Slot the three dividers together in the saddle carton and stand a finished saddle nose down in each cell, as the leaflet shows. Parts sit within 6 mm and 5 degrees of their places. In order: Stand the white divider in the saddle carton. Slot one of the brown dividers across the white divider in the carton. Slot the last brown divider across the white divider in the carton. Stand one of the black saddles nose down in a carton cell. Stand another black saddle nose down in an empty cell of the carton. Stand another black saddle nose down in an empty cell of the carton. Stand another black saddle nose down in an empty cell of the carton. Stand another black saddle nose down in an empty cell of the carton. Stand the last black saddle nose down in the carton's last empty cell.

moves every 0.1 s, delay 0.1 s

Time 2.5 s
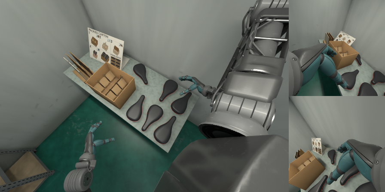C567 R560654331418557507509501600096t515488623i521606624m504606625r487607622e595547336 L449654261553566554569504427096t515512623i521394624m504394625r487393622e460635129 E446566

hold
B503500497
B511500490
B522500481
B533500471
B543501462
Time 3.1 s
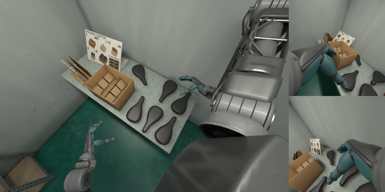C566 R559651340419557511514501599096t515488623i521606624m504606625r487607622e593545344 L444651276556566551565504424096t515512623i521394624m504394625r487393622e448633144 E446566

B552503455
B558505449
B562507444
B565510441
B565513440
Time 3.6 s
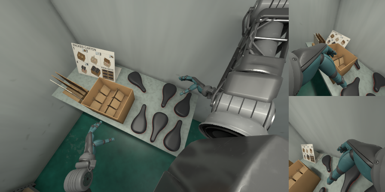C566 R556653338418557510513501599096t515488623i521606624m504606625r487607622e590547342 L442653272555565552566504425096t515512623i521394624m504394625r487393622e448635139 E446566

B563516440
B559518442
B554518446
B547518451
B539517458
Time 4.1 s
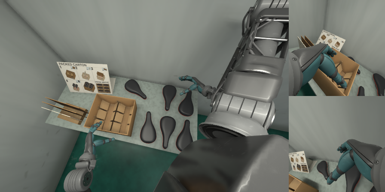C567 R562652336418557510513501599096t515488623i521606624m504606625r487607622e597546340 L448652270555566552566504425096t515512623i521394624m504394625r487393622e454634138 E446566

B530515466
B521511475
B513507485
B505503494
hold
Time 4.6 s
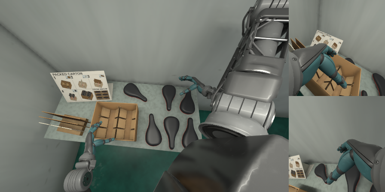C567 R561651328418557507510501600096t515488623i521606624m504606625r487607622e596545333 L449651259553566554568504427096t515512623i521394624m504394625r487393622e460633127 E446566

hold
hold
hold
hold
hold
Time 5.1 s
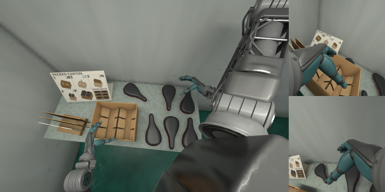C567 R561651329418557507509501600096t515488623i521606624m504606625r487607622e596545334 L450651258553566554568504427096t515512623i521394624m504394625r487393622e460633127 E446566

R500501500 L500501500
R500506500e500506500 L500506500e500506500
R500514500e500514500 L500514500e500514500
R500521500e501521500 L500521500e500520500
R500525500e502525500 L500525500e501521500
R500525500e502524500 L500525500e501521500
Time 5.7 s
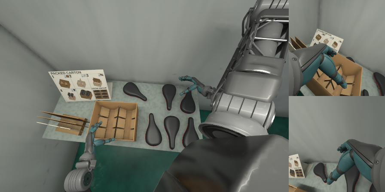C567 R560657333418557507510501600096t515488623i521606624m504606625r487607622e595550338 L448657263553566554568504427096t515512623i521394624m504394625r487393622e459637132 E446566

R500522500e501522500 L500522500e500521500
R500516500e497516500 L500516500e499521500
R500508500e496508500 L500508500e499514500
L500501500
hold
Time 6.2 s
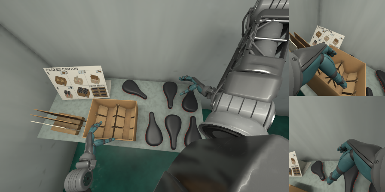C566 R561656339418557506509501600096t515488623i521606624m504606625r487607622e595550344 L450656268553565554569504428096t515512623i521394624m504394625r487393622e462638136 E446566

R500500500
hold
E501500
E516501
E544503
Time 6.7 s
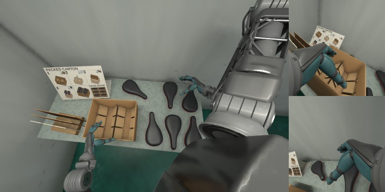C566 R561656339418557506509501600096t515488623i521606624m504606625r487607622e595549344 L450656267553566554569504428096t515512623i521394624m504394625r487393622e462637136 E446566

E573505
E587506
E579505
E552503
hold
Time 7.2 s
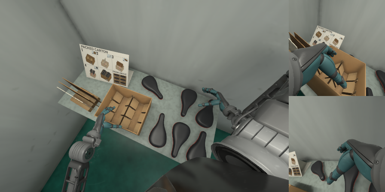C568 R593652309424557532540501592096t515488623i521606624m504606625r487607622e627546302 L465653277567566534542504409096t515512623i521394624m504394625r487393622e433634149 E469568

hold
hold
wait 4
Lr500503501
Li501500500m501500500r500525500
Li502500500m502500500r501555484
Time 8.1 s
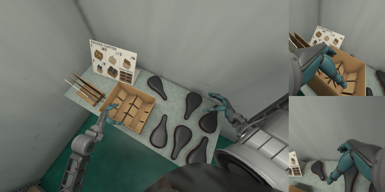C568 R593650299428557540550501587096t515488623i521606624m504606625r487607622e627543290 L463650281571566527532504405096t515512623i521394624m504394625r487395622e418631157 E470568

Lr502559458
Li502500500r503539446
Lr502512463
Lr501502484
Lr500500495
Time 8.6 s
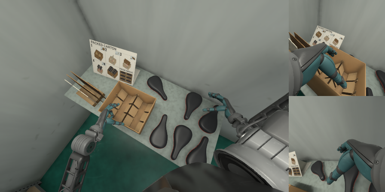C568 R593650299428557540550501587096t515488623i521606624m504606625r487607622e627543290 L463650281571566527532504405096t515512623i524395624m506394625r490459569e418631157 E470568

hold
Rt500496499i500505498m500502499r500501500
Rt500488495i500514493m500509495r500506497
Rt499482489i500520487m500517489r500512493
Rt501481486i500519486m500518487r500520486
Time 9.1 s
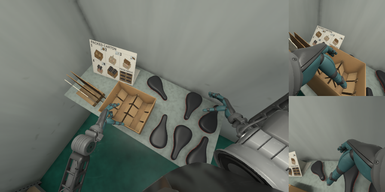C568 R593650299428557540550501587096t515481620i521613621m504612622r487610620e627543290 L463650281571566527532504405096t515512623i524395624m506394625r490460566e418631157 E470568

Rt500486488r500515489
Rt501493493i500506493m500509493
Rt500497497m500505496r500506495
Rt499499498r500504496
R499500500t500504504i500495504m500495504r500494504 L499500501t500494501i500509501m500507500
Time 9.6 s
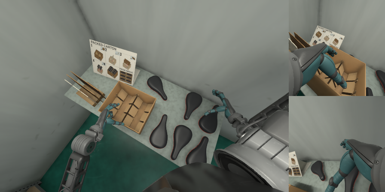C568 R593650299428557540550501587096t515464607i521629607m504630609r487629606e627543290 L463650281571566527532504405096t515512623i524395624m506394625r490460566e418631157 E470568

R496500500499497501500t500510508i500492507r500494505 L495500503500501503500t500488501i500515501m500512500
R491499500497494503500i500496504 L490501506501503506500t500487501i500514500m500512500
R484498501496491504500t500503503i500495504m500495504r500496503 L482501512502505510500t500487500i500511500m500512500
R478497501495487505500t500500501m500496504 L476501516503506514500t500488500i500512500m500512500
R476497501493485506500t500499500 L472501518503507516500t500487500i500513500m500512500
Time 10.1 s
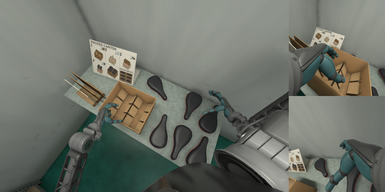C568 R588649299422555530541507591096t515472614i521622613m504623615r487623611e625540291 L457651285564572525527509404070t515496624i524413625m506409625r490460566e412629162 E470568

R476497500493484506500t500502500i500498501m500498501r500499501 L471502518503507517500t500487500i500512500m500512500
R477498497493483505500t500501500i500498501m500498500 L471502518503507518500t500489500i500512500m501512500
R478498494494482504500t500508504i500493503m500496501 L471502519503507518500t500490500i500512500m501512500
R480498493495482503500t500499500i500500501m500501500 L471503519503507518500t500491500i500505500m500512500
R481498491495482503500i500502500m500501500e489495508 L471503519503507517500t500491500i500506500m500505500
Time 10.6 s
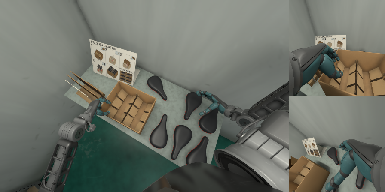C568 R575647296413549498510521597096t515476616i521616617m504618617r487621613e620535294 L441652295542588523509521403034t515479624i524432626m507428625r490460566e404624173 E470568

R484499490495481502500t500497498 L471503518503508517500t500497500m500505500
R486501489496481500500i500501499 L471502518503508518500t500496500m500503500
R489502488498481499500 L471503518503507518500t500497499i500502499m500503499
R491503486498481499500 L471504518503507517500t501486496i499507498m499507497r500500498
R494504487499481498500 L471504518503507517500t500495499i499502499m500503499r500500499
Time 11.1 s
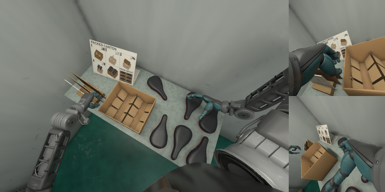C568 R568648289419547465476528593096t515474615i521620615m504620617r487621613e615534297 L424655305515596524488526404020t515471624i524437625m506436625r490460566e399619182 E470568

R496506487500482496500 L471503518503507518500t501490498i499505499m500505499r500500498
R498508487501482495500e488501509 L472503518503508518500t500506502i500496501m500497502r500500501
R500510488501482495500e487502510 L472504517503508517500i501496501
R502512490503482494500 L471504518504507517500t499507502
R504514491504482494500 L471504518504507517500
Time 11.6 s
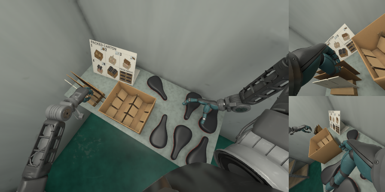C568 R567652281438552441449530580096t515474615i521620615m504620617r487621613e609534302 L408657315488595529466524409016t516469624i523437625m506437625r490460566e397615190 E470568

R506516492505483493500 L472504517503507518500
R507517494506484492500 L471504517503507518500
R508518497507485492500 L471505518503508518500
R509519499508485492500 L471505518503508517500
R510521502509486491500 L472504517503507516500
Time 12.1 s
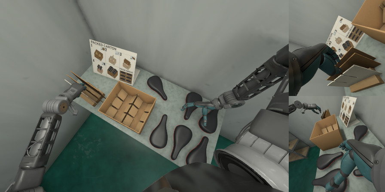C568 R572661278465565433431530565096t515474615i521620615m504620617r487621613e607536304 L392659325464585538447515416019t515470624i524437625m506436625r490460566e396611199 E470568

R510522504510486491500e499505503 L475504514503506515500
R510522507511487491500e504506500 L482503510502504511500
R509522509512488491500e510506496 L489502506501503507500
R508521512513489491500e516508492 L495501503
R508521514514490491500e522510488 L498501501
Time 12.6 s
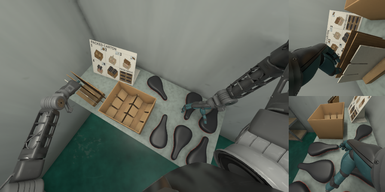C568 R579675282495583444421531552096t515474615i521620615m504620617r487621613e611540303 L381660331451575545438507422019t515470624i524436625m506436625r490460566e396609204 E470568

R507521516515491492500e530513482 L500500501500500501500
R506519517515492492500
R505515515513494494500
R503511513510496495500
R502509512509496496500
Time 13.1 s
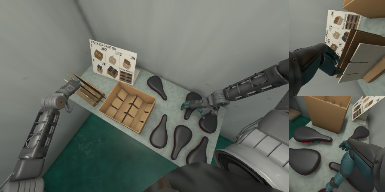C568 R582684290511593464418529549096t515474615i521620615m504620617r487621613e627548291 L381660331450574545438506422019t515470624i524436625m506436625r490460566e396608204 E470568

R501509512509496496500
R500509513510496496500
R499509515511496496500
R499509517512496496500
R499509520514496496500
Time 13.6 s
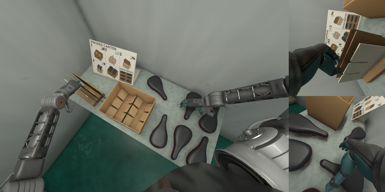C568 R583689299522596484416527548096t515474615i521620615m504620617r487621613e636558281 L381660331450574545438506422019t515470624i524437625m506436625r490460566e396608204 E470568

R497509523517496495500
R495508525519496495500
R494506525519497496500
R493504524519497497500
R491502523519497497500 L500500500
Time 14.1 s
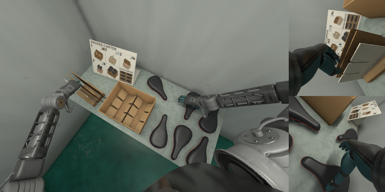C568 R581693311529595513415519550096t515474615i521620615m504620617r487621613e636567281 L381660331450574545438506422019t515470624i524436625m506436625r490460566e396608204 E470568

R489499521519497498500
R489497519519498498500
R490497518519498499500
R490497516516499499500
R492497511511499499500
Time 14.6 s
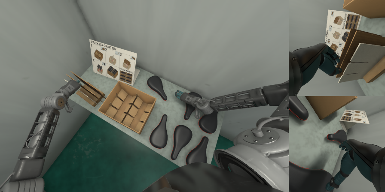C568 R576692323530584545414504550096t515474615i521620615m504620617r487621613e634576283 L381660331450574545438506422019t515470624i524436625m506436625r490460566e396608204 E470568

R495498506507499499500
hold
R500500501501500500500
hold
R500500500
hold
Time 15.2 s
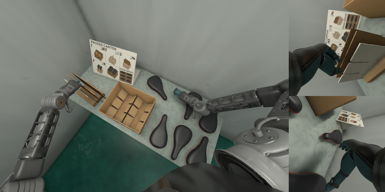C568 R574691326531579553413500550096t515474615i521620615m504620617r487621613e633578284 L381660331450574545438506422019t515470624i524436625m506436625r490460566e396608204 E470568

R500500500
R500500501501500500500
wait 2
L499504501
L497509502
L495515503501501500500
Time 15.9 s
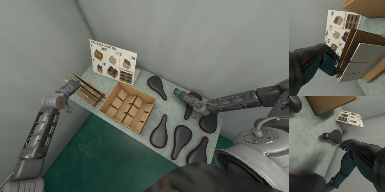C568 R574691326531579553413500550096t515474615i521620615m504620617r487621613e633578284 L380662331450574545438506422019t515470624i524437625m506436625r490460566e397609205 E470568

L494518504
L493519505
L493518506
L492517505
L493516505
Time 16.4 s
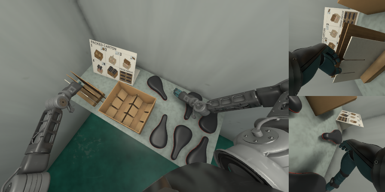C568 R574691326531579553413500550096t515474615i521620615m504620617r487621613e633578284 L377670334451574546437507422019t515470624i524436625m506436625r490460566e401610210 E470568

L494513504
L496509503
hold
hold
Lm501499500
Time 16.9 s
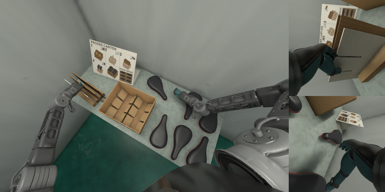C568 R574691326531579553413500550096t515474615i521620615m504620617r487621613e633578284 L375675335451574546437507422018t515470624i524436625m506437625r490460566e403611214 E470568

hold
Lt501492500i497507500m498500500
Lt501491500m497508501
Li498507500
Lt500496500i499505500m499507500
Li500503500
Lt499498500m500502500
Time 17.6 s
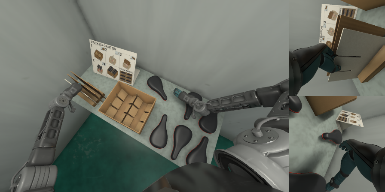C568 R574691326531579553413500550096t515474615i521620615m504620617r487621613e633578284 L375675335451574546437507422003t516462625i521445626m503444626r490460566e404611214 E470568

Lt499497499m500502500
Lt499496499i500502500m500503500
Lt499495498i500503499m499504499
Lt499494497m499505499
Li499504498m500505499
Lt500493497
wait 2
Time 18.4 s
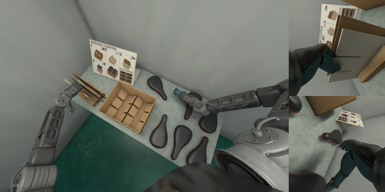C568 R574691326531579553413500550096t515474615i521620615m504620617r487621613e633578284 L375675335451574546437507422000t515462624i520447625m502447627r490460566e404611214 E470568

L500496500
L500491500
L499483500
L499476500
L500467500
L500459500
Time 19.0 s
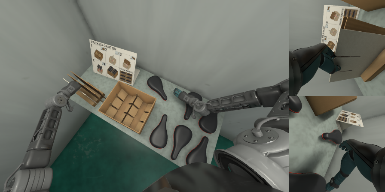C568 R574691326531579553413500550096t515474615i521620615m504620617r487621613e633578284 L375667335451574546437507422000t515462624i520447625m502447627r490460566e399608211 E470568

L500452501e483482491
L500448500
L500445500
L501445500
L504448499500502499500
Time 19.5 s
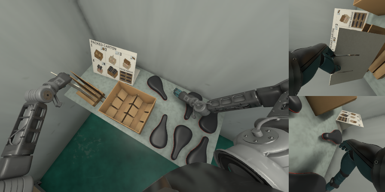C568 R574691326531579553413500550096t515474615i521620615m504620617r487621613e633578284 L375640335450574546437507422000t515462624i520446625m502448627r490460566e391598207 E470568

L509453497500504499500
L519463493500509500500
L530472490499513500500
L538479488499516500500
L541482487499518500500
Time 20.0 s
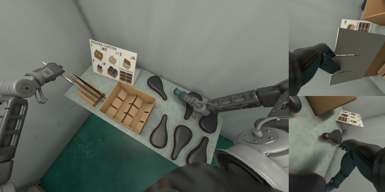C568 R574691326531579553413500550096t515474615i521620615m504620617r487621613e633578283 L385620332458574552427506432000t515462624i520446625m502448627r490460566e387593203 E470568

L543486486498519499500
L543488487498520499500
L543490487499520499500
L543491487499519499500e500498501
L543493487498519500500
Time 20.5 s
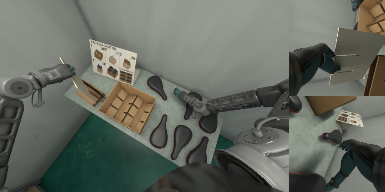C568 R574691326531579553413500550096t515474615i521620615m504620617r487621613e633578284 L409613325479575562408506462000t515462624i520446625m502448627r490460566e386592201 E470568

L543494487498519500500
L543496487498519499500
L543498487498519499500
L543500488499519500500
L543502488499519500500
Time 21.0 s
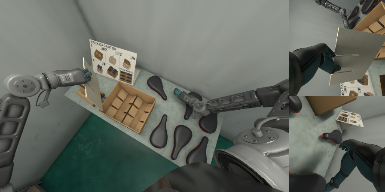C568 R574691326531579553413500550096t515474615i521620615m504620617r487621613e633578284 L432611318501577563400505495000t515462624i520446625m502448627r490460566e389594205 E470568

L543504488498519500500
L543505488498519499500
L543506488499519499500e510504516
L542509488499519500500e511504517
L540510488498518500500e512505518
